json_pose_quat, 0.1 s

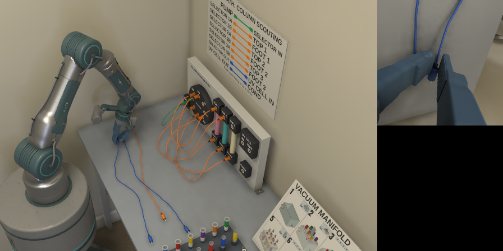R 404 152 33, -30 12 -94, -87 37 33, 11. Base. Camera -201 -1169 1451, 44 58 -69, 79 -61 0
{"arm": {"position": [0.404, 0.152, 0.033], "rotation": [0.095, 0.545, -0.822, -0.136], "gripper": 0.011}, "base": [0.000, 0.000, 0.000]}

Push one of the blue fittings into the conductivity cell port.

{"arm": {"position": [0.418, 0.104, 0.049], "rotation": [0.092, 0.500, -0.854, -0.112], "gripper": 0.001}}
